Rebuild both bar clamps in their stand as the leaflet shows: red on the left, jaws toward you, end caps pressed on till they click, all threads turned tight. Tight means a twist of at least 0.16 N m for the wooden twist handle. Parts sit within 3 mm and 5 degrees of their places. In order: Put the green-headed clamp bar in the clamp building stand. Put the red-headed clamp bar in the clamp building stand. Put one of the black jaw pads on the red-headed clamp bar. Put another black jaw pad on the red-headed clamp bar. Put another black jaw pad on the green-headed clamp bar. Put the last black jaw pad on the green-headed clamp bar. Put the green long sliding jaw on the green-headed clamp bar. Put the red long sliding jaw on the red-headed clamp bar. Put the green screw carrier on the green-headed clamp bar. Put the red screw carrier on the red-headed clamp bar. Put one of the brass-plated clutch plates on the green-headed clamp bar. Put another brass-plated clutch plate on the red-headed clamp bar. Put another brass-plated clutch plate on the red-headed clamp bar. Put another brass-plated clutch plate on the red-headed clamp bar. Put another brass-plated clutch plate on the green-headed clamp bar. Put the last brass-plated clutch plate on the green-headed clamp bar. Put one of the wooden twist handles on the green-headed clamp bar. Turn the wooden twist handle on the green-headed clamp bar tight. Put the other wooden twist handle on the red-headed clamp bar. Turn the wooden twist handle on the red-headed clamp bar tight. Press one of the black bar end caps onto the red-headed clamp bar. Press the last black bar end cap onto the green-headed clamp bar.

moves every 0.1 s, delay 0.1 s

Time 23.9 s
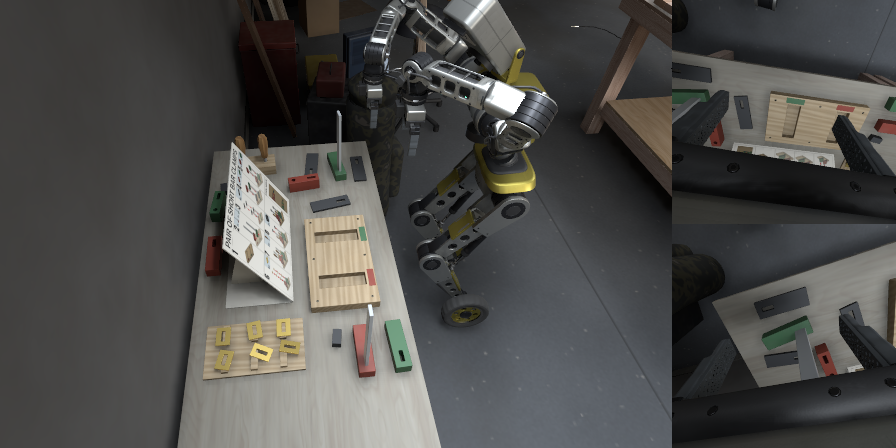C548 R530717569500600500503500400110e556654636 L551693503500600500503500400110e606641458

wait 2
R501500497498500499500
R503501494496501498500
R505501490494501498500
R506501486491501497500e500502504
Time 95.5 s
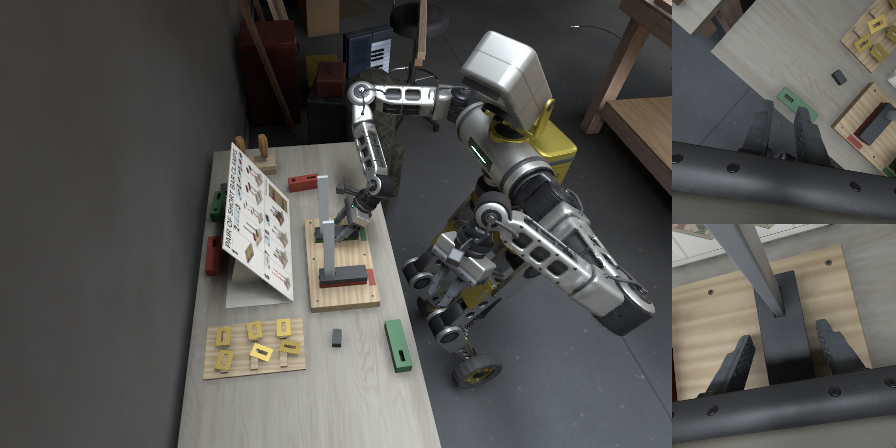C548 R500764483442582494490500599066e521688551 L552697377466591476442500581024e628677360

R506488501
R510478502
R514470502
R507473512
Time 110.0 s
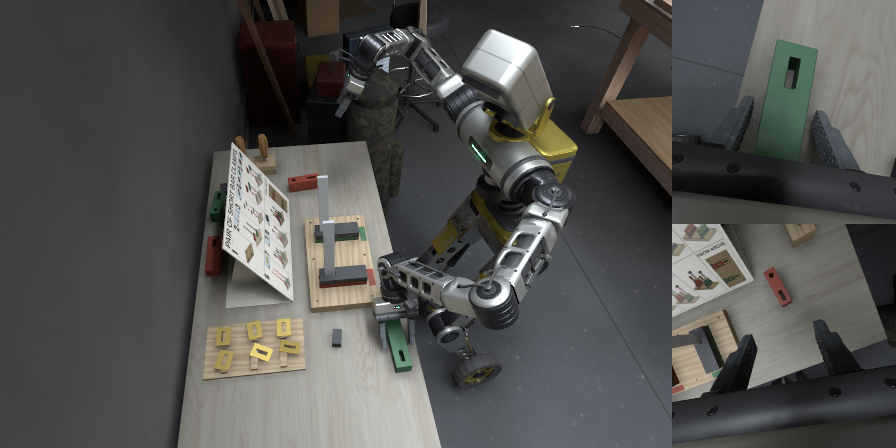C548 R503697551458591503507500600061e563672606 L540773390508582443401501486062e580697374

hold
hold
L500500500500500500460
L500500500500500500460
L500500500500500500460
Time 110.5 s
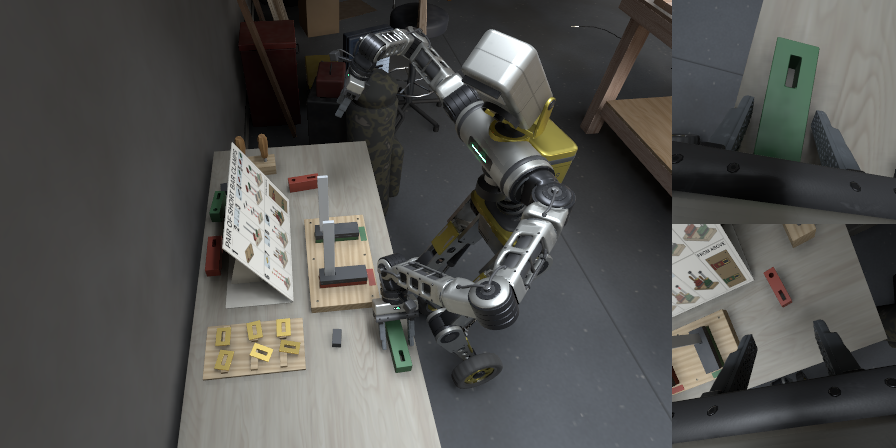C548 R503697551458591503507500600061e563672606 L540774390508582443401500486056e580697374

L500500500500500500490
L500495500500500500490
L501487500500501500490e501491498
L501474502500504500500e504484495
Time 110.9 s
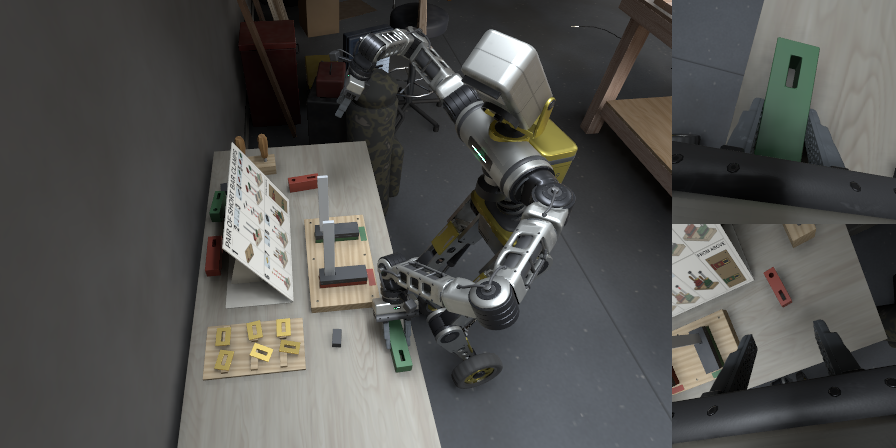C548 R503697550458591503507500600061e563672606 L540772390508582443401501486042e580697374

L503462504500508500500e508478492
Re501498500 L502454508500513500500
L500450511499518500500
L497449515499521500500
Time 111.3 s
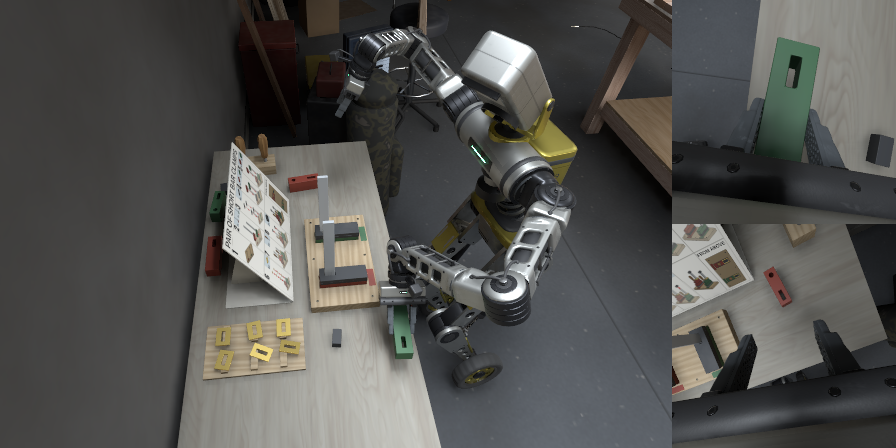C548 R503697550458591503507500600061e563672606 L541756393499582443400500502042e583688371

L495451519500523500500
L491453524500524500500
L490455528500524500500
L489458533499524500500
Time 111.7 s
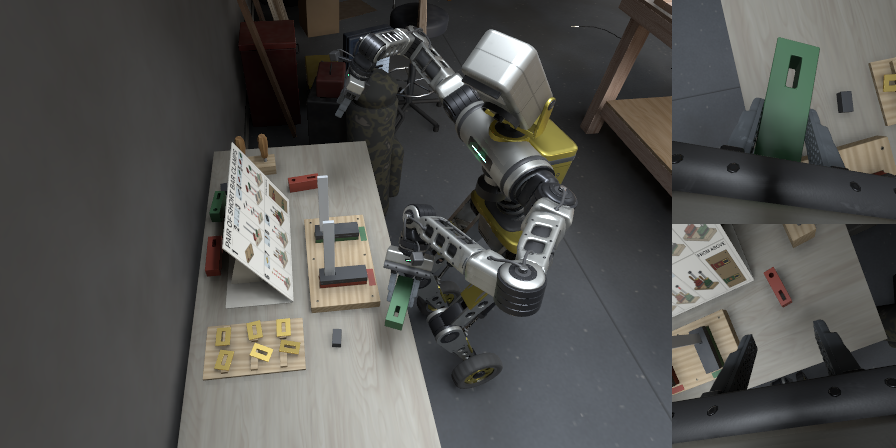C548 R503697550458591503507500600061e563671606 L538735402479582447407500536042e586677370

L489461537499524500500
L489465540500524500500
L488467542501523500500
L488470544500521500500
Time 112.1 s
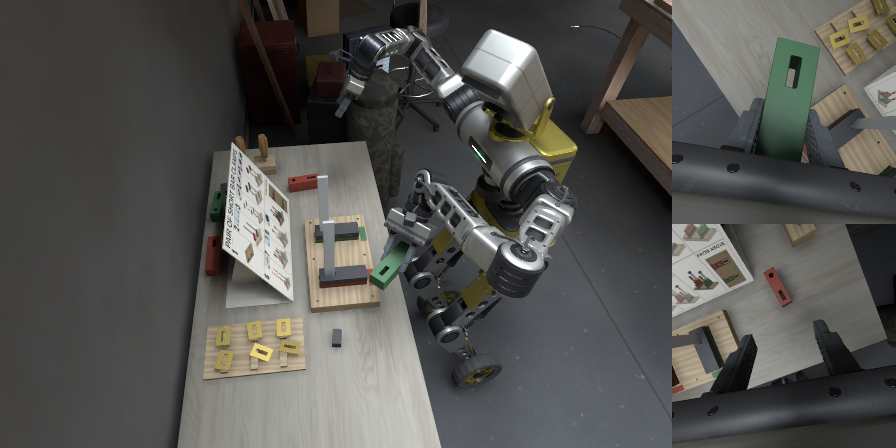C548 R503697551458591503507500600061e563671606 L534719418462582457426500567042e582669375

L487473546500520501500e483481522
L486476548500519501500
L485479549500518500500
L482482549500518500500
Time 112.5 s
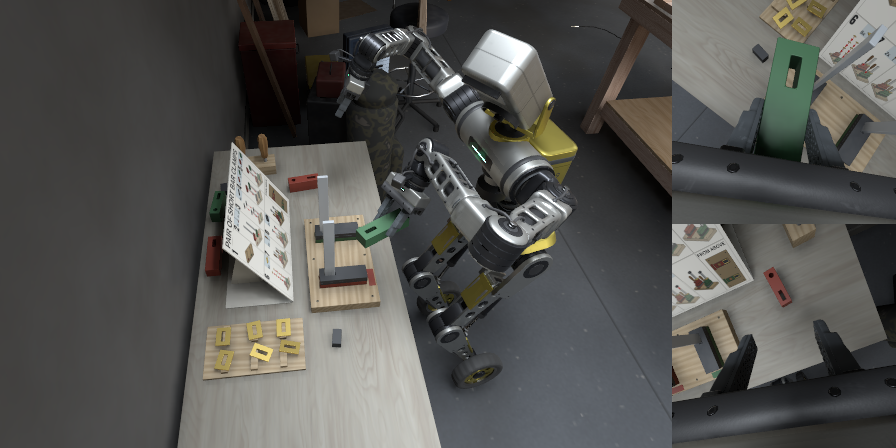C548 R503697550458591503507500600061e563671606 L528707439451582470449500586042e575661384

L479485548500517500500
L474488547501516501500
L469491544501515501500
L465494537500514501500e485500526
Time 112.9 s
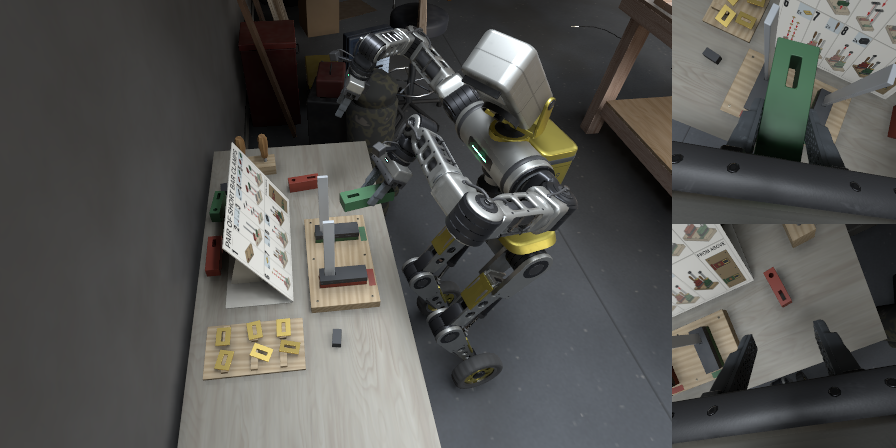C548 R503697551458591503507500600061e563671606 L518702460445582484472500596042e566658397

L463496529500512501500e488502522
L466498519501509501500e491505516
L473500509501506500500
L483500503500504501500
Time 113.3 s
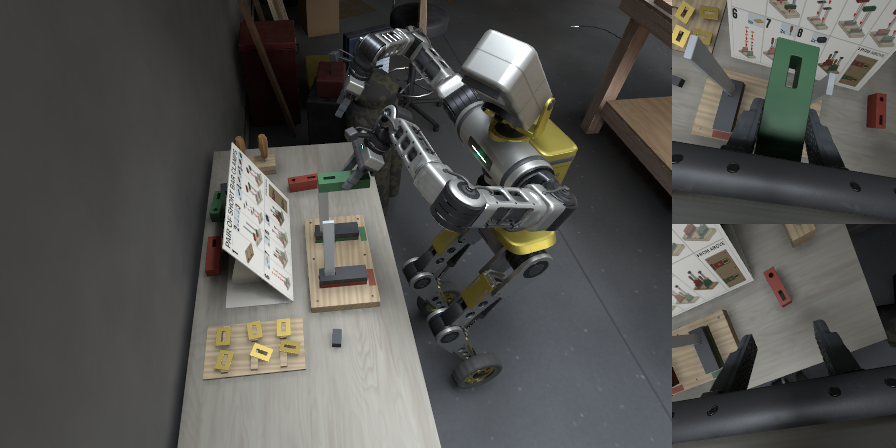C548 R503697551458591503507500600061e563671606 L504701471443582493488500599042e560659407

hold
hold
hold
hold
L500499506
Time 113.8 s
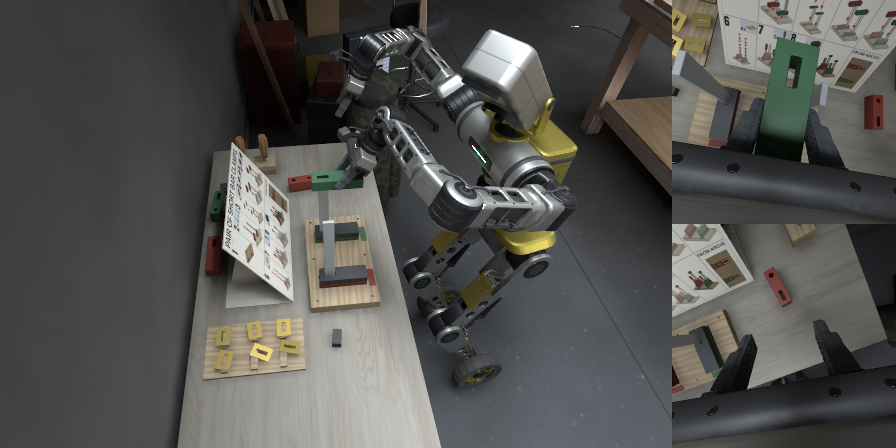C548 R503697551458591503507500600061e563671606 L501701471443582494490500600042e560661408

L499499514
L499499522
L498499525500499501500
L499501521
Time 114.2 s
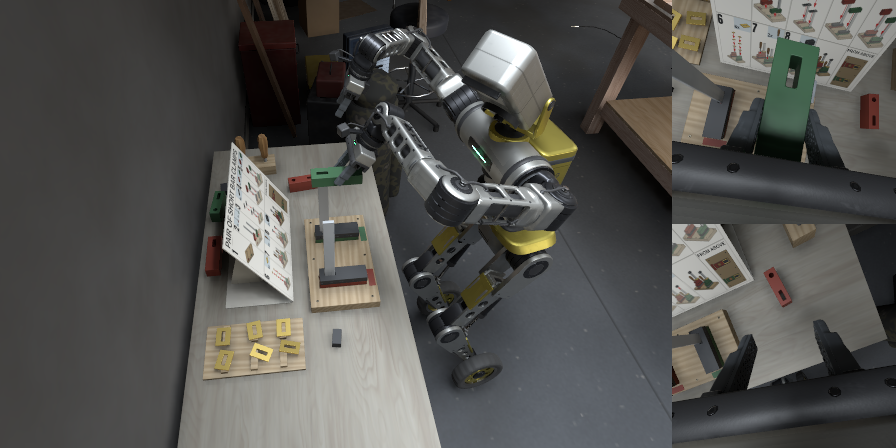C548 R503697551458591503507500600061e563671606 L500701477443582494490500600042e558660413

L500504513
L500507505500500500500
L500507501
L500509500
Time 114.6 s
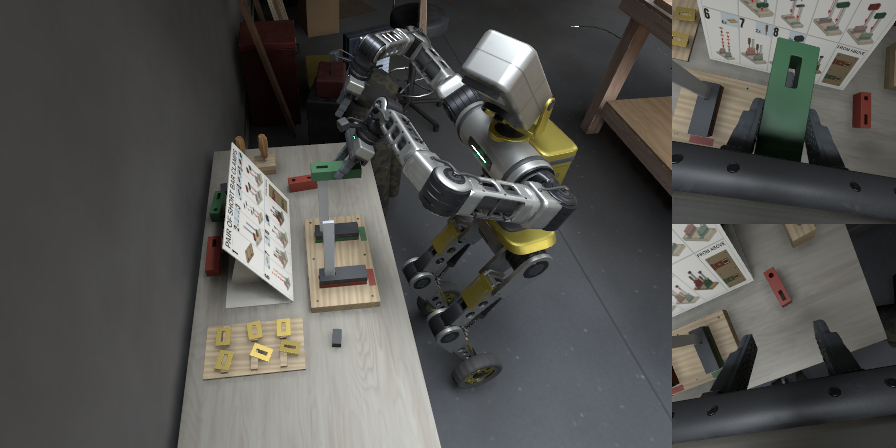C548 R503697551458591503507500600061e563671606 L500703483442581494489500599042e556661419

L501513500
L500524500
L500534500
L500544500e494518501
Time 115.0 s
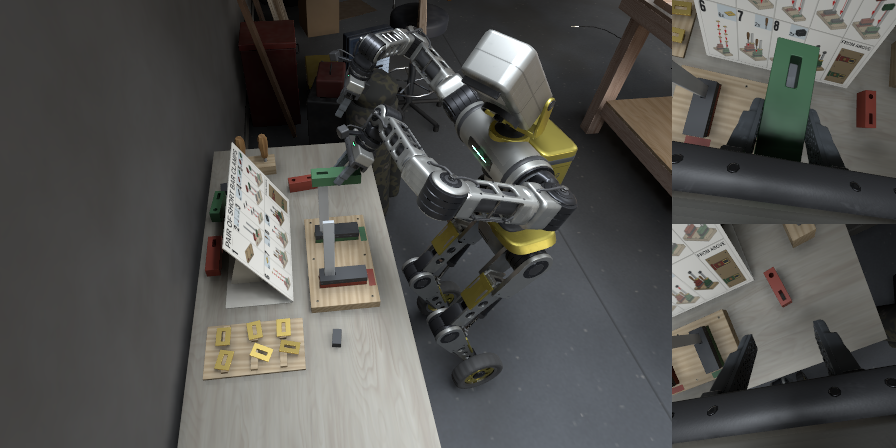C548 R503697551458591503507500600061e563671606 L500710483442581494489500599042e555664419

L500549500e494521501
L500551500e494524502
L500551500e495526502
L500550500e496526503
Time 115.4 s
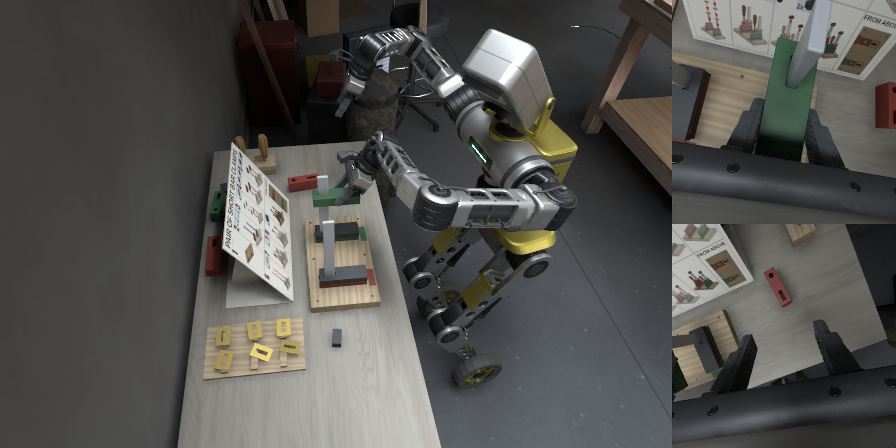C548 R503697551458591503507500600061e563671606 L500730483442581494489500599042e552674419

L500548500
L500541500
L500531500
L501520499
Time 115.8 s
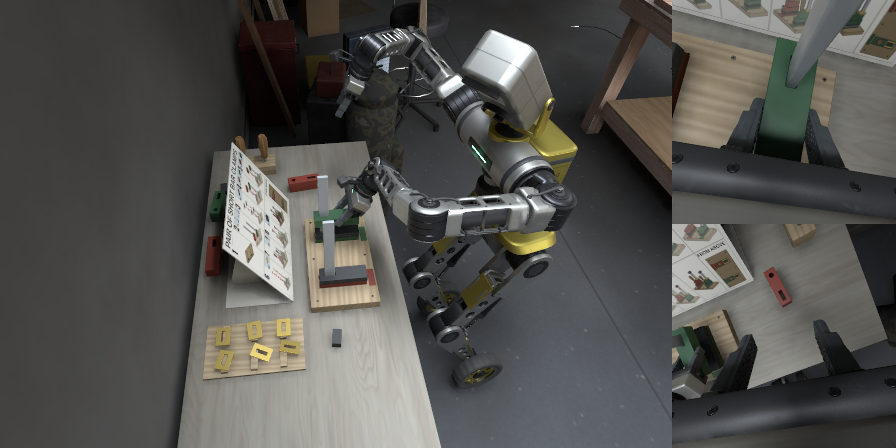C548 R503697551458591503507500600061e563671606 L500751483442581494489500599042e551685421

L501513499
L500506500
hold
hold
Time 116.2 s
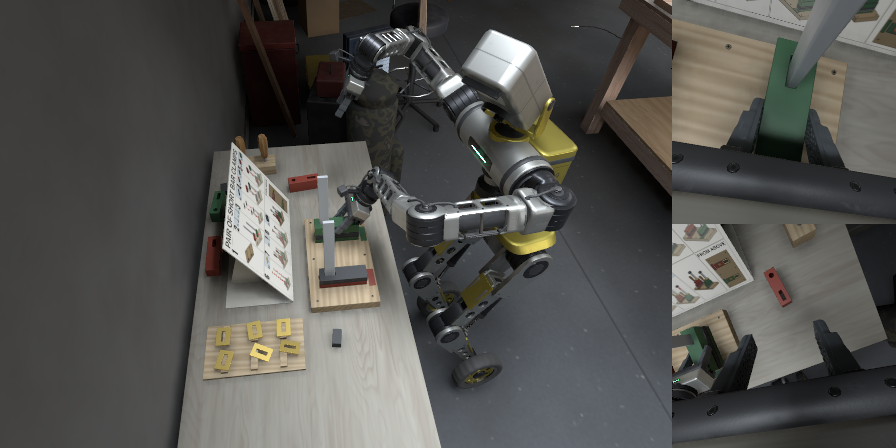C548 R503697551458591503507500600061e563671606 L500758483442582494490500599042e551689421

L500501500500500500514
hold
hold
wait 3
L501499500
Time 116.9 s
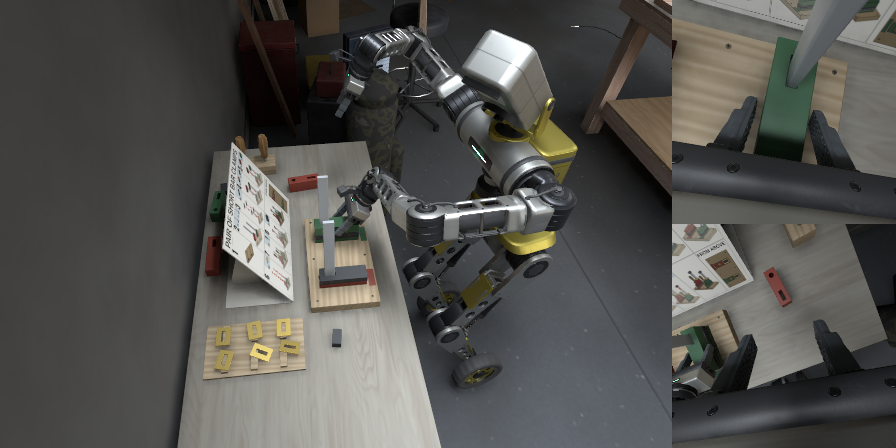C548 R503697551458591503507500600061e563671606 L500758483443582494489500599056e551689422

L504492501
L508482501
L513473501
L517466501
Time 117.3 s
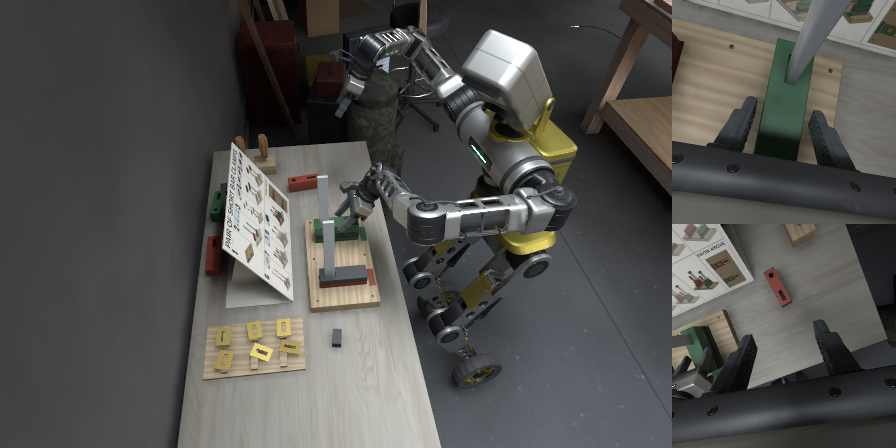C548 R503697551458591503507500600061e563671606 L502753484442582494490500599056e551687421

L520459501501499500500
L522454498502497501500
L519452490506493503500e509472480
L514452481511490505500
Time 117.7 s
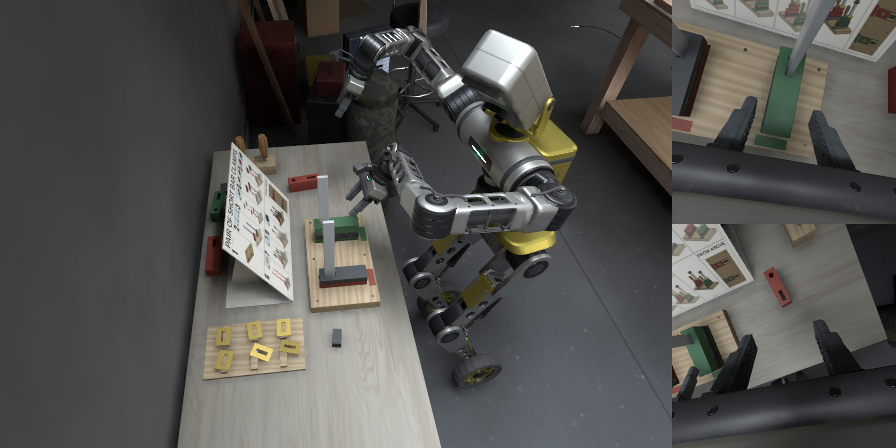C548 R503697551458591503507500600061e563671606 L511734483441581494487497599056e552677417

L509452475515487507500
L503453472518487508500
L490455472521489510500
L477457472523492511500
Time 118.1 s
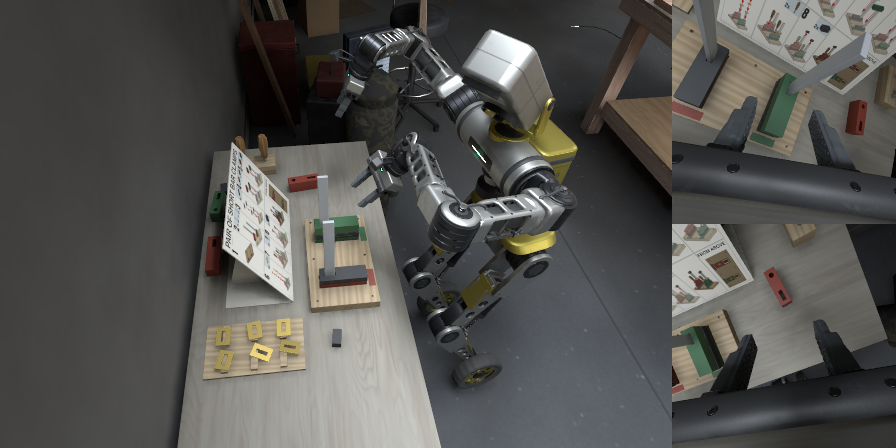C548 R503697551458591503507500600061e563671606 L514714472433574502471472592056e559669402

L471461471523495512500
L469463468521496514500
L471464465518496515500
L474464462516497516500
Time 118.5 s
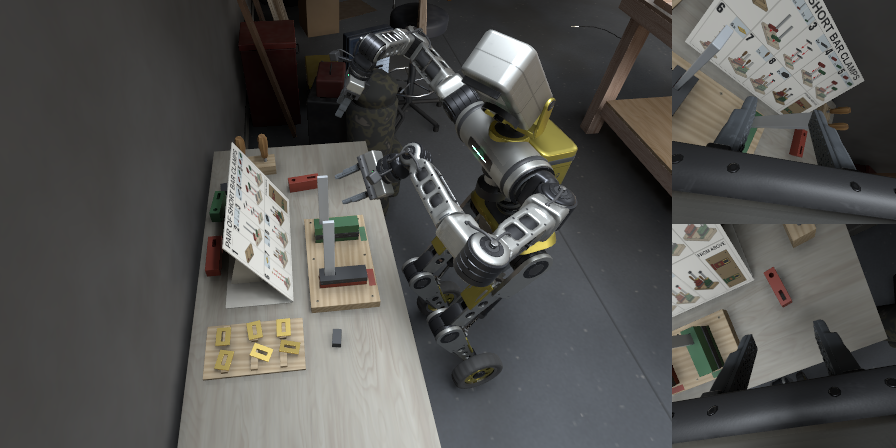C548 R503697550458591503507500600061e563671606 L502697459420557518473438574056e570673384

L477465459514497516500
L480465457513497516500
L484465455511497517500
L488466454509497517500e529508482
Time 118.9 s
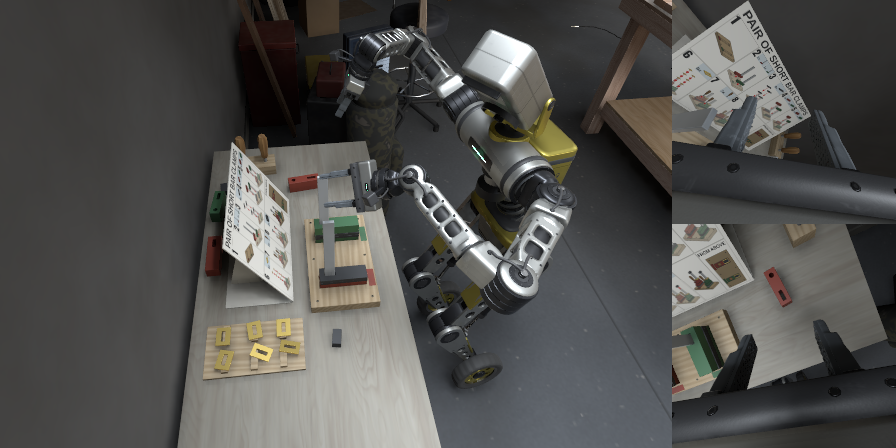C548 R503697551458591503507500600061e563671606 L492681441408532524487420558056e582680372

L492467452507496517500
L496466452505496517500
L500467451504497517500
L504468451503497517500
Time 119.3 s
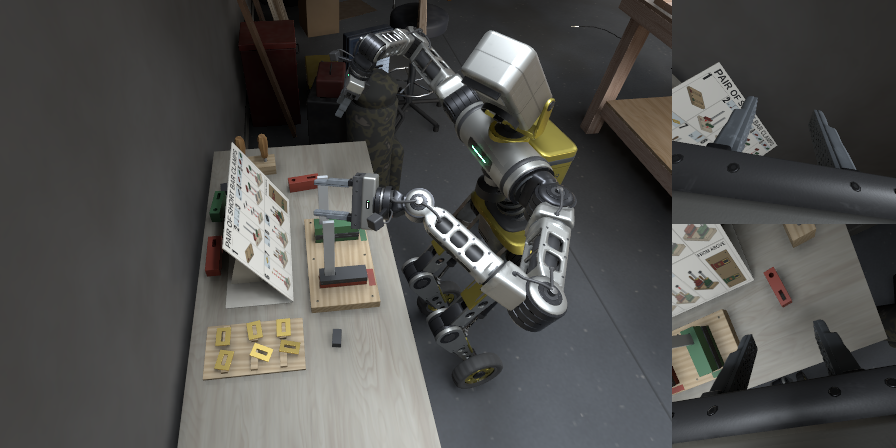C548 R503697551458591503507500600061e563672606 L489667420402506521506413550056e594684365

L508469451502497517500
L512470452500496516500
L516471452498496515500
L519473452496496515500
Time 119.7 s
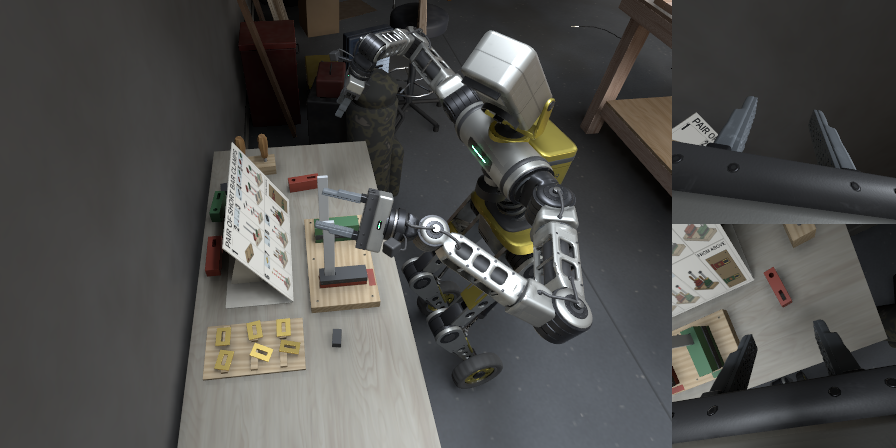C548 R503697551458591503507500600061e563672606 L493653399403481516524416549056e606688361

L523478452491495513500
L526484452487494510500
L529488453484493507500
L530492455482493504500
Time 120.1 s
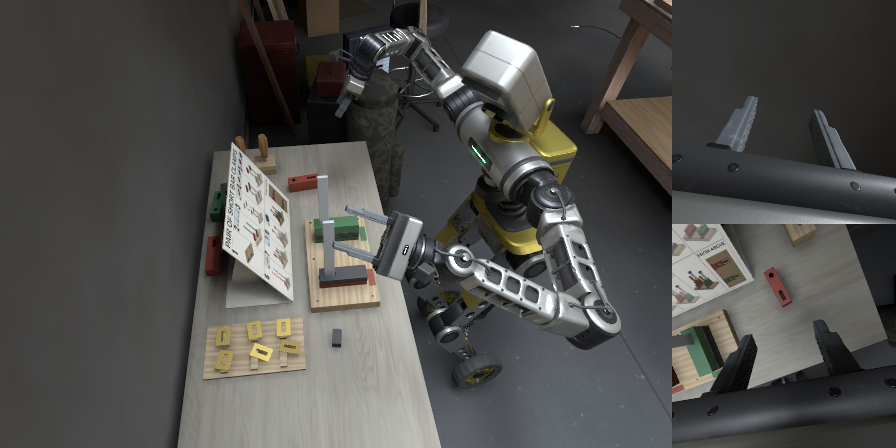C548 R503697551458591503507500600061e563672606 L503645378407467513534430563056e619689359

L533494456481493502500
L536497456481493501500
L537503458481493498500
L538508460482493494500
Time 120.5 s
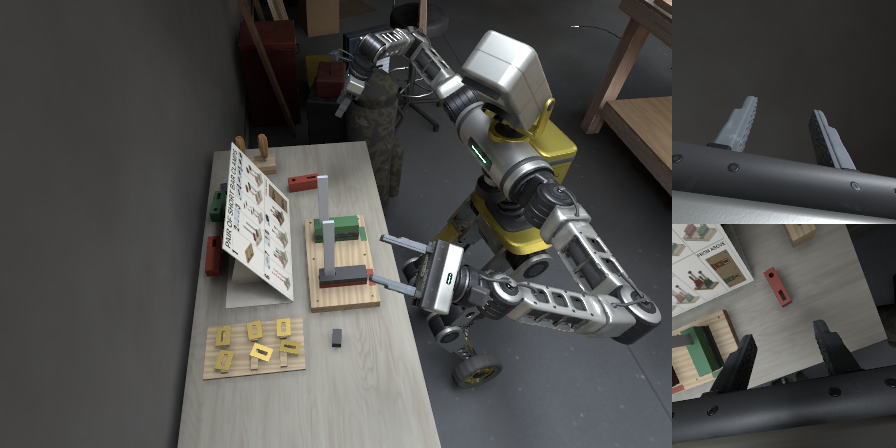C548 R503697551458591503507500600061e563672606 L518643359406468513528452584056e635685360

L539510462483493492500e531501508
Re501497500 L541512463484493490500e530498509
L542514465486493489500
L542516466487493488500
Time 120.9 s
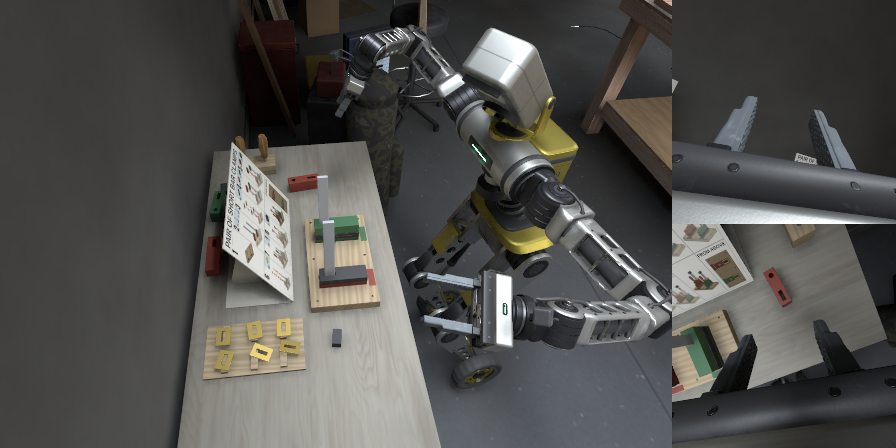C548 R503697551458591503507500600061e563671606 L536648342402483509513472595056e649686363

L544514468489493487500
L545517469491493486500
L546518471492493486500
L548518473494492486500
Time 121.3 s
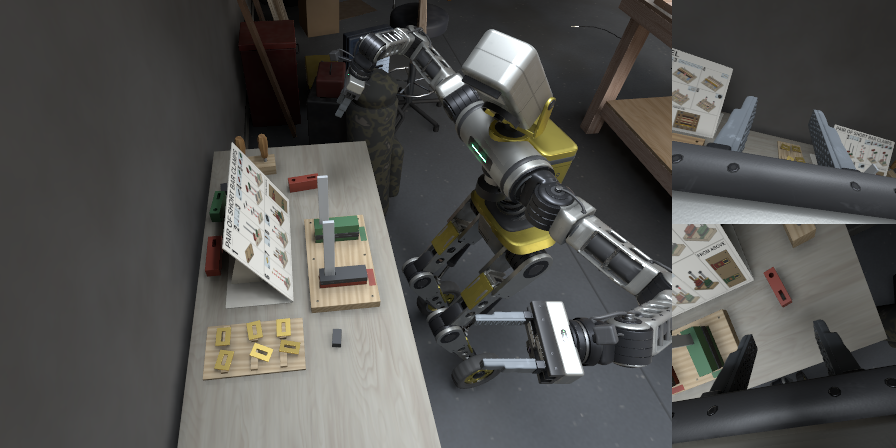C548 R503697551458591503507500600061e563671606 L555655328400503500499486599056e660685368

L549517475495492485500e520497513
L550517476496492485500
L551518478498492485500
L552517481500492486500
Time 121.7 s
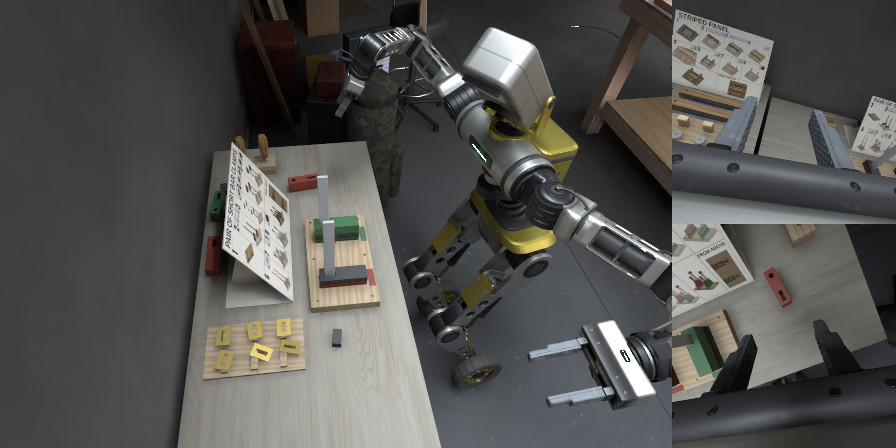C548 R503697551458591503507500600061e563670606 L577662317404524487485495599056e669684373

L551515484500492487500
L547514486500493487500
L536511490501495490500
L523507494501496494500
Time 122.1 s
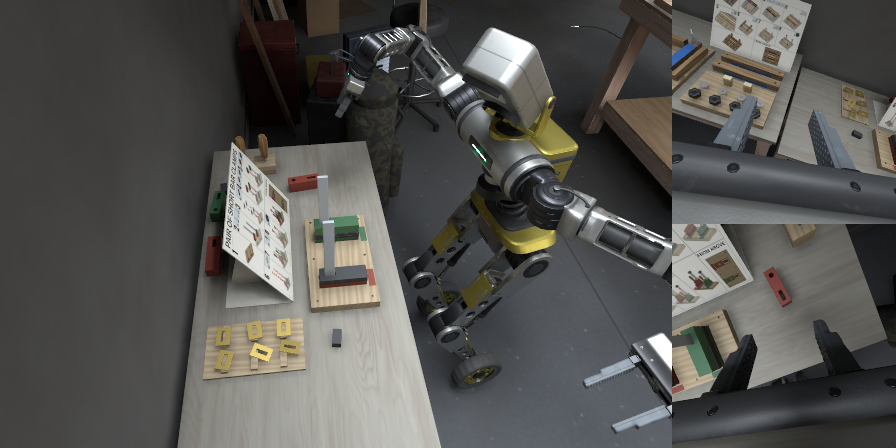C548 R503697551458591503507500600061e563671606 L598669311412542477474499597056e676680379

L511503497500498497500
hold
hold
hold
L500500500
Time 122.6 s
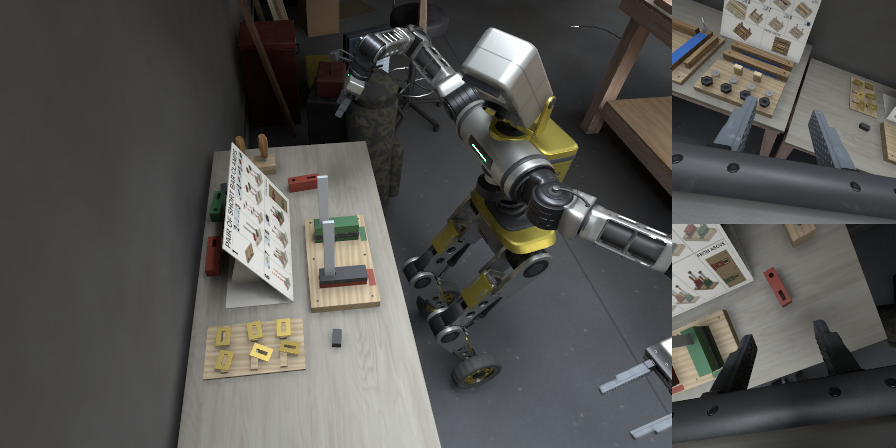C548 R503697551458591503507500600061e563670606 L602670310415545475471500596056e677679381

B501500497
B502500492
B502500485
B503500479
L499500500 B504500473
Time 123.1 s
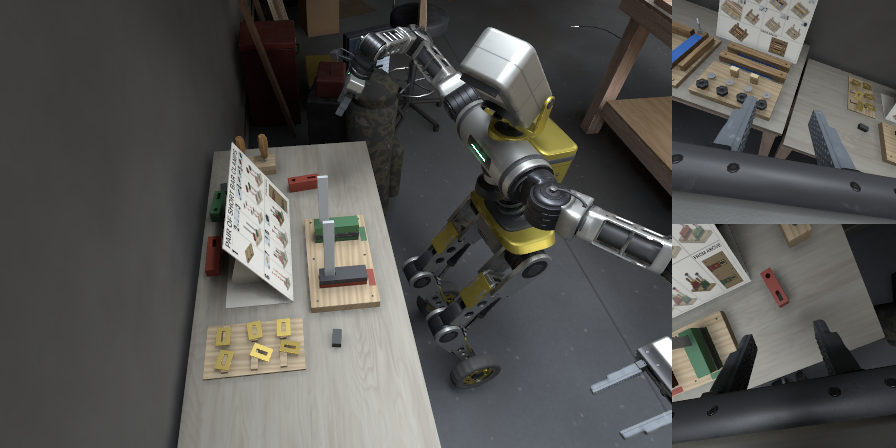C548 R504697553458591504510500600061e565670607 L597670310414545477474500596056e674679380

B504500468
R500500501 B505500462
R501500501 B506500456
B507499451
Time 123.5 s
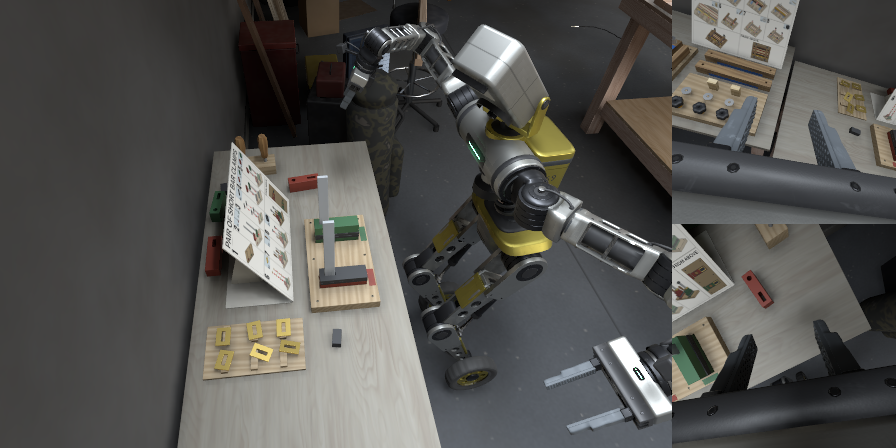C548 R509697564458591508519500598061e575671612 L578670312412545485483500599056e661679375

L499500500 B507499447
L499499501 B508500442
B508500437
R500500500 B509499433
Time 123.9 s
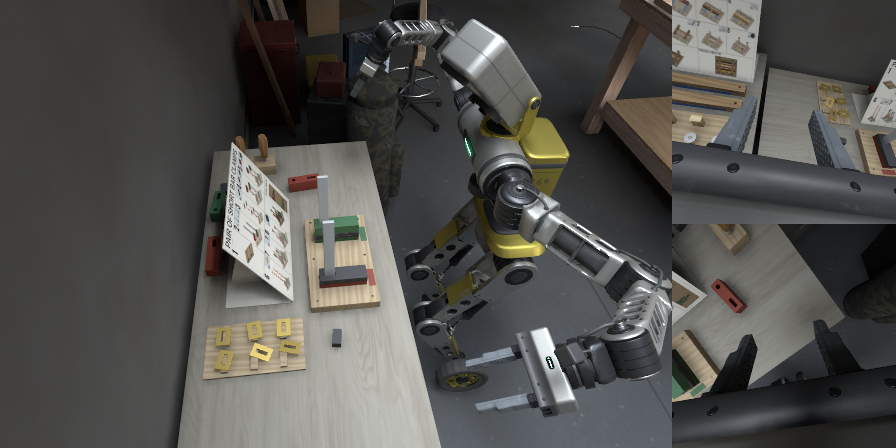C548 R519697580460591515535500594061e592671617 L547670321411545499499500600056e639678369

B509499430
B510499427
R501500500500501500500 B510500424
B511500421
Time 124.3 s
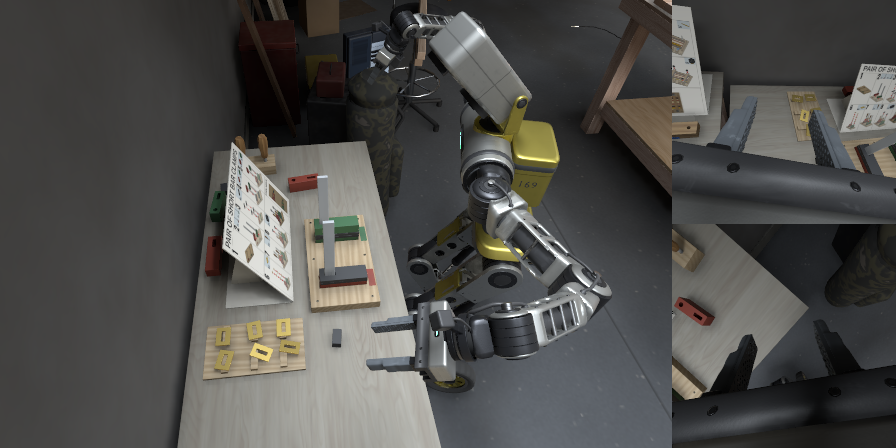C548 R536697599464591523553500585061e615671620 L509670340413545518520500598056e609678367

B511499418
L499500501 B511499417
B511499416
B512499415
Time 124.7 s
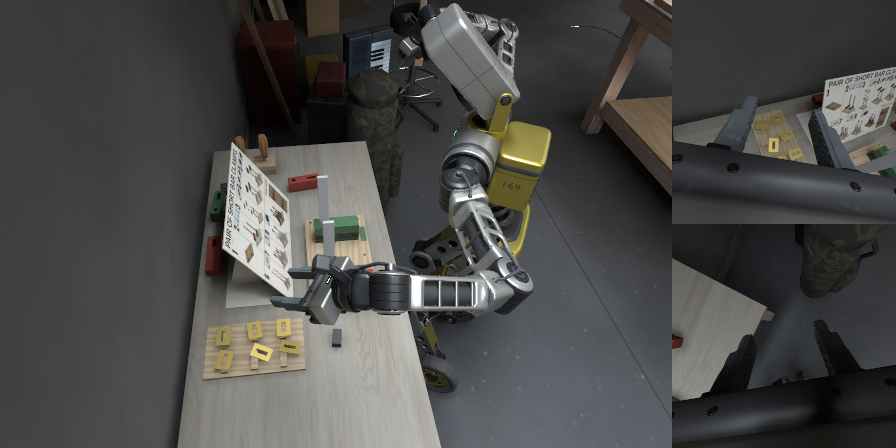C548 R561697616471591531573500568061e643671617 L471670371420545539543500590056e575678373

B512499414
B511499414
B511499415
L501500499 B511499416
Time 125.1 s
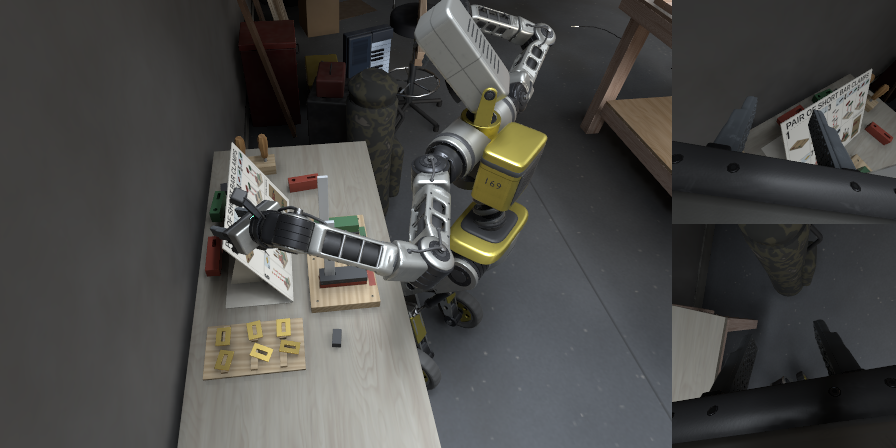C548 R590697626480591537588500547061e669671606 L441670413432545558565500576056e541678388

B511499417
B511499419
B511500421
B510500424
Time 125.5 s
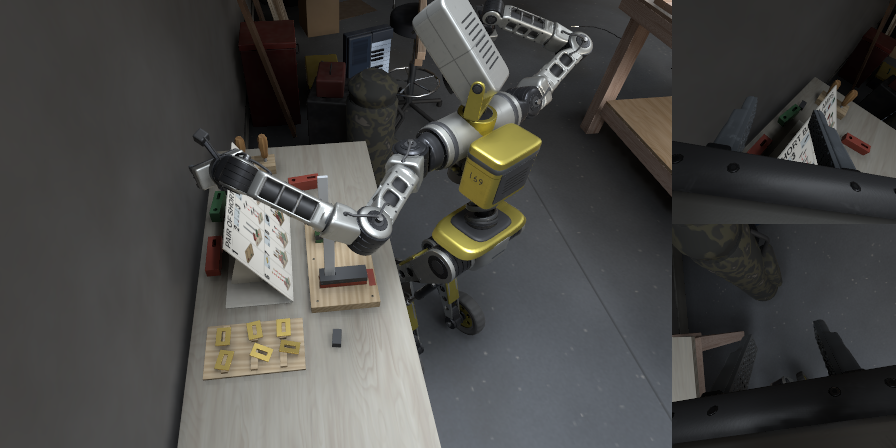C548 R620697629490591541597500524061e692671590 L422670460449545573582500557056e514678411

B510499427
R500500500 B510499430
B509499433
L500500499 B508500438
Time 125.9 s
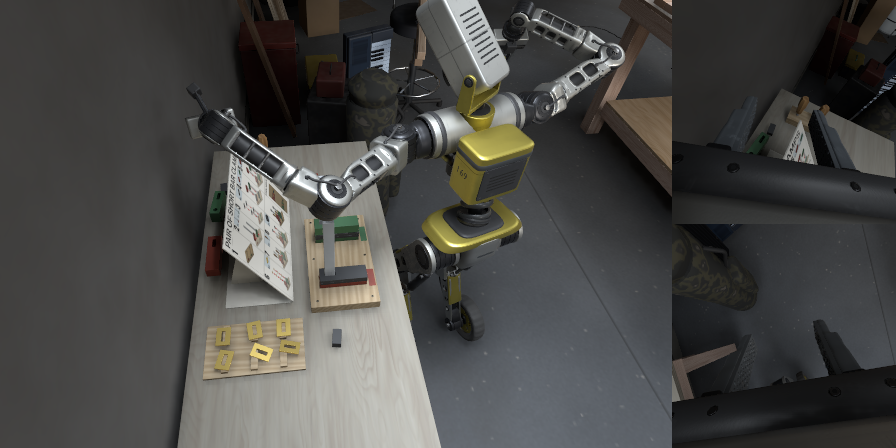C548 R647697625499591542600500502061e708671571 L416670504466545583593500538056e495678436

B508500442
B507500447
B506499452
R500500500 B506499457
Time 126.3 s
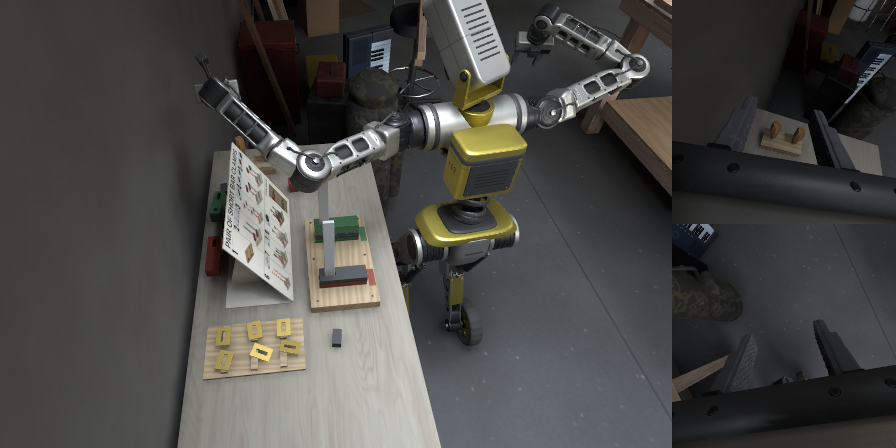C548 R667697618507591542599500484061e718671553 L419670540482545587598500521056e484678459

B505500462
R499500501 L499500500 B504500468
L499500499 B503500474
L500500498 B503500480
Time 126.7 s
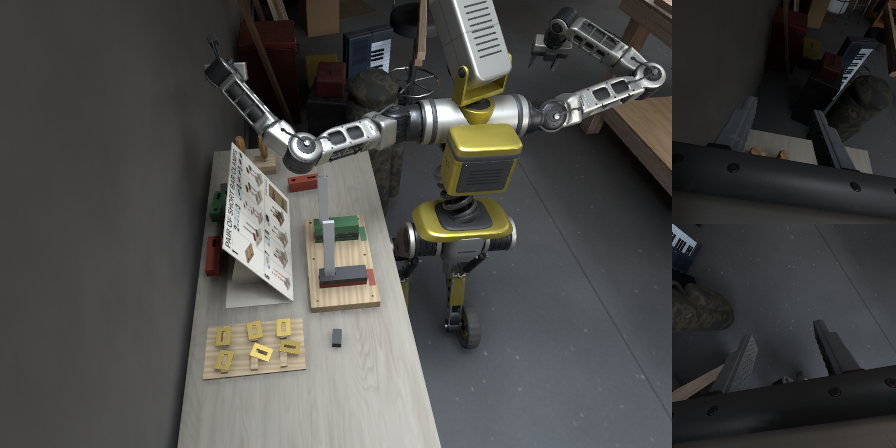C548 R679697611512591541596500472061e722671541 L424670562492545589600500509056e479678475

R500500500500499500500 B502500486
R499500501 L499500499 B501500492
hold
hold
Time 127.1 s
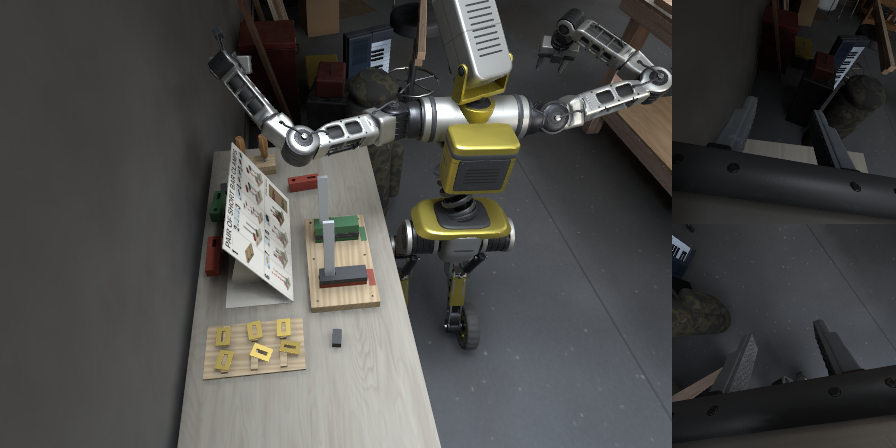C548 R684697608513591540595500469061e723671537 L426670571496545589600500504056e477679481

hold
B496500500
B488500500
B477500501
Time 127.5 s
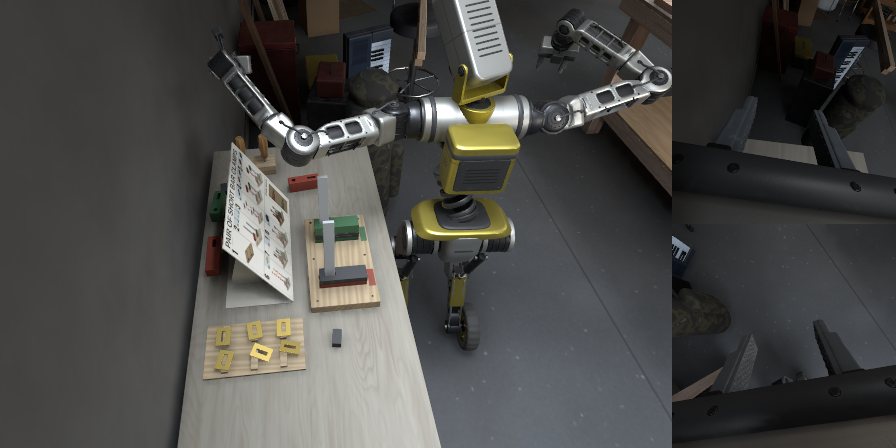C548 R684697608513591540595500469061e723671536 L426670570496546589600500504056e477678480

B466500502
B457500503
B449500503
B443500504
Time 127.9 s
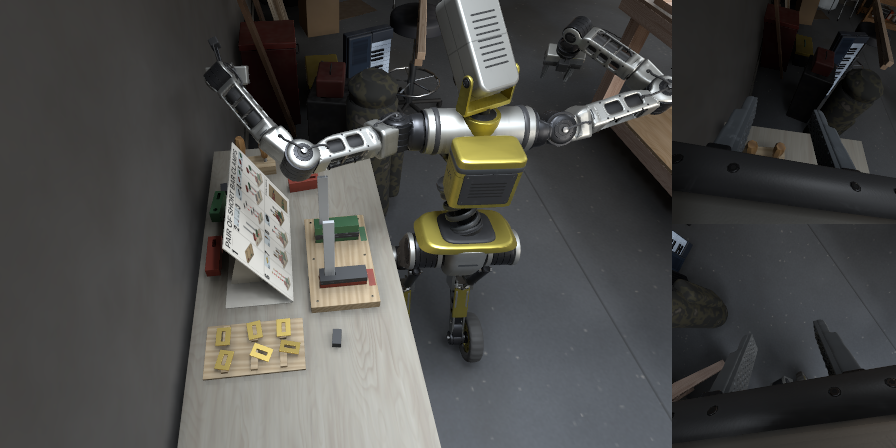C548 R684697593513591540595500469061e724671523 L426670553496545589600500505056e478678466

B438500504
B435499504
B432499504
B432500505
